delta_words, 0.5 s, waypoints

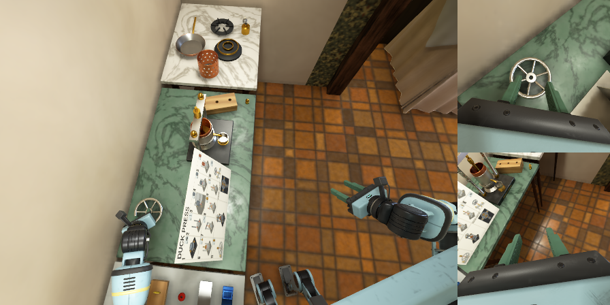R 393 726 158, -33 74 58, 87 1 49, 50. L -371 922 84, -27 84 47, 86 -1 51, 48. Base. Camera 1801, 0 93 37, 100 0 0

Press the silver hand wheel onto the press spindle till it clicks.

R right 0 L left 15 down 97 away 26 cw 1 B500500500
